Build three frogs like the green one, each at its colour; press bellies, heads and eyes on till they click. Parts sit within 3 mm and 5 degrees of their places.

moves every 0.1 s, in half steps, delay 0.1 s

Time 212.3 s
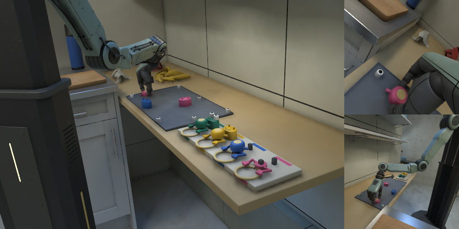C521 R461620640500600500450500587026t520524648i520586650m508553589r487549580e439555541

Rt499500500i500499500
Rt500512498i501488497m500500498r500500498
Rt502524494i504477493m500500496r500500496
R501494498t503533491i505469490
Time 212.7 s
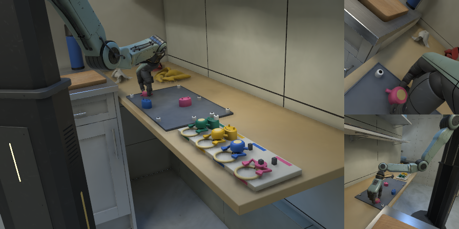C521 R461619640500600500450500587023t519526648i520583650m508553588r487549579e439555541

R502484494500504500500m500500496r500500496
R508462481500512500500t503532491i505469490m500500496r500500497
R517444463500524500500t503532490m500500496r500500497
R525444444500536500500m500500496r500501497
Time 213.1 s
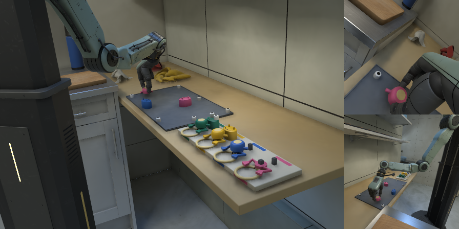C521 R463613637500600500456500590021t520527649i521582650m508553583r487549574e438556539

R530452431500544500500m500500496r500501497
R537462421499550502500
R544478408499560502500m500500497r500501497
R548490399498566499500
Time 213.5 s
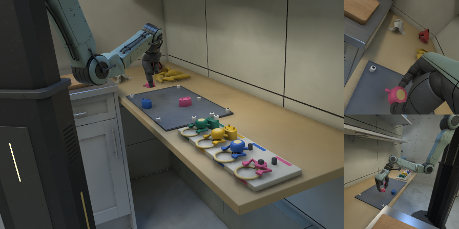C521 R470603621500600501491499600021t520528648i522582650m508553578r487550570e431563524

R548498394498568499500m500501498r500501498
R548500394498568499500
R547502396498568499500
R549502397498568499500
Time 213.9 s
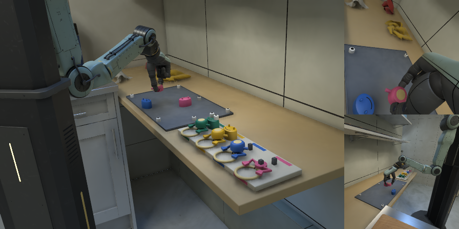C521 R480603601500600501536499593021t520528648i522582650m508554576r487551568e420566506

R550502396497568500500
R550502396496568499500
R550502396497568498500
R550500396497568498500
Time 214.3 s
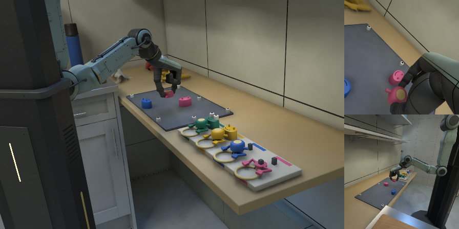C521 R492603575499600500581500558021t520528648i522582650m508554576r487551568e411567496

R550500396497568498500t504532490r500501499
R550500396498568499500
R548502394497570500500
R550502396496570499500
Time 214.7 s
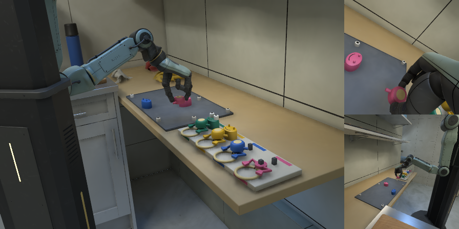C521 R503603552499600501600501510021t521528648i522582650m508554576r487552567e407566493

R550502396496568499500
R550502396497568500500
R550500396496568499500
R550502396496568499500
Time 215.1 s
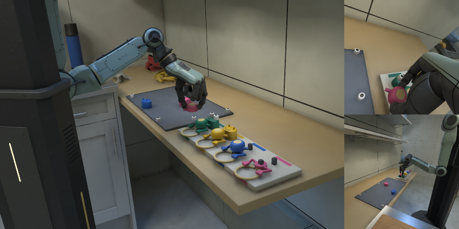C521 R514603529499600501591501459021t521528648i522582650m508554576r487552567e410567497

R550500396497568500500
R550500396497568500500
R550500396496570499500
R550500396497570500500
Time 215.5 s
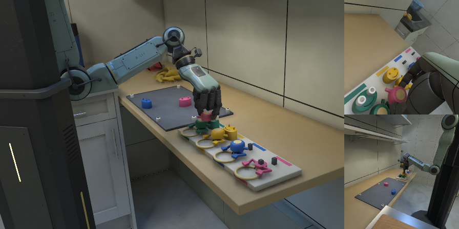C521 R525603506499600501558502419021t521528648i522582650m508554576r487552567e422567502

R550500396497568500500
R550500396497568500500
R550498396497568500500
R549498397497566500500
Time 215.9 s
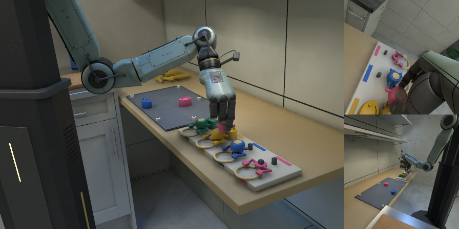C521 R536603483500600502509502400021t521528648i522582650m508554576r487552567e442563503

R545500402499562502500
R542500410499560502500
R538498419497552500500
R534498428497546500500
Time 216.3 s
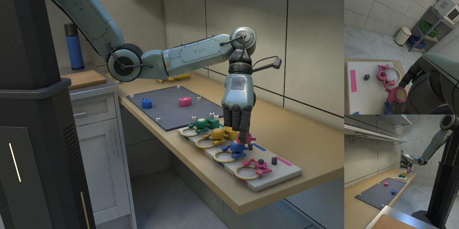C521 R545603462499600502463501407021t521528648i522582650m508554576r487552567e465554498

R530502438500542500500
R526512447500534500500
R516522460498524499500
R507522480498512499500
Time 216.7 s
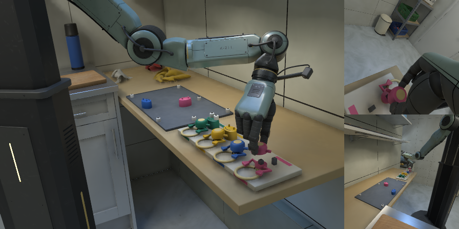C521 R552605449499600501438500422021t521528649i522582650m508554576r487552567e482541489

R502516497
R499506502
hold
hold
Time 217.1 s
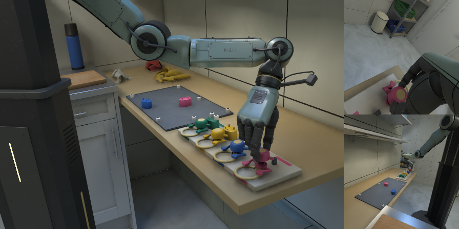C521 R552608447499600501435500424021t521528649i522582650m508554576r487552567e486537488

Rt504532490
R500502500503500500500
R500504500506496499500
R500504500505494496500
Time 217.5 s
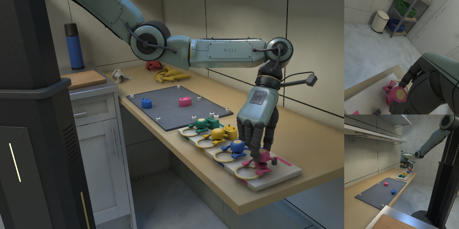C521 R552609447500600502435502424021t522528649i522582650m508554576r487552567e485538487

R498506499
R498508499
R500512500502500501500
R500512500
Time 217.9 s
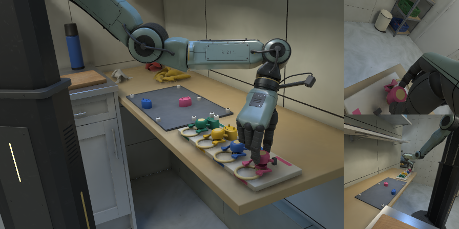C521 R552610447501600504437504422021t522527649i521582650m508554576r487552567e484539487

hold
hold
R500500500498496499500
R500502500498494499500t504542485i506461484
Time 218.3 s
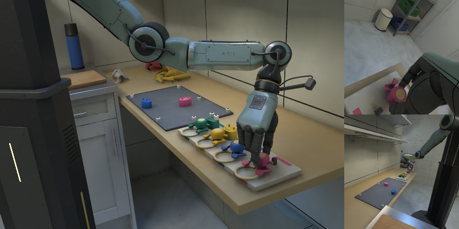C521 R552611447501600505438504422021t522528649i521582650m508554576r487552567e484539487

R500508500500496500500t504544483i506459482
R500516500t504546482i508456481
R500520500
R500528500
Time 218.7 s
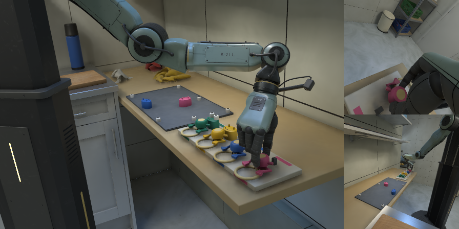C521 R552612447501600504440504420020t522528648i520582650m508554576r487552567e484539487

R500536500t503545482i509455480
R498542499
R498542499
R498538499
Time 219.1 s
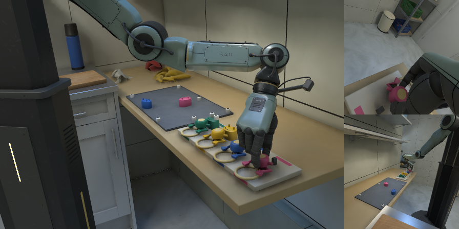C521 R552613447502600504440504420020t521529648i520583650m508554576r487552567e485538487

R497526500
R497512500
R498506499
R498502499
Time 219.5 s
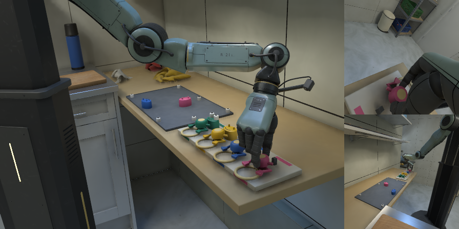C521 R552613447502600504439505421020t521529648i520583650m508554576r487552567e484539487

hold
R498502499
hold
hold
R500498500499496502500
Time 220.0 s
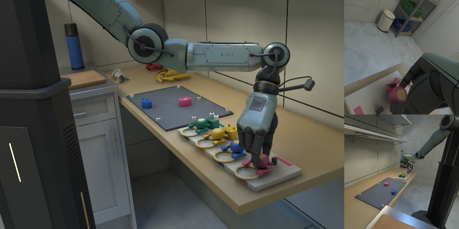C521 R552612447501600505440504420020t521529648i520582650m508554576r487552567e484539487

R500496500499492502500
R501494498
hold
hold
R501498498500496500500t500524494i504476493
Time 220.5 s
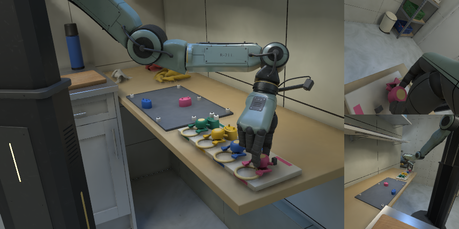C521 R552612448500600505442504419020t522529648i520582650m508554576r487552567e483540487

R501500498500492500500t500499500i500499500
Ri500501500
hold
Rt499500500
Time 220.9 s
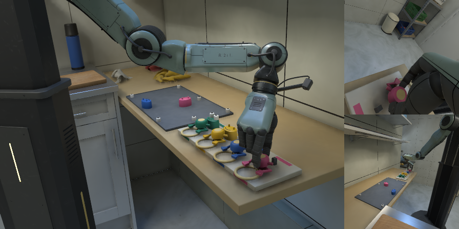C521 R552612447500600505445505417023t523527649i520584650m508554576r487552567e482541488

Ri500500499
Rt500496500i500504500m500500501r500500501
Rt499493500i500508500m500499506r500498505
Rt498494500m500500507r500499506
